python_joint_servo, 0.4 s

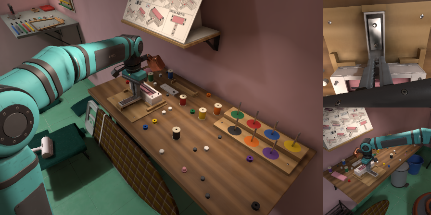R joints -30 7 97 0 76 22, 635 327 48, 0 -1 -100, -13 99 -1, 9. Camera 214 -334 588, 51 59 -63, 74 -67 -3
arm.servo_j([-0.519, 0.121, 1.697, -0.004, 1.327, 0.392])
arm.gripper.move(0.009)

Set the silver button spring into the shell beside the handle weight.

arm.servo_j([-0.519, 0.123, 1.703, -0.004, 1.319, 0.392])
arm.gripper.move(0.007)
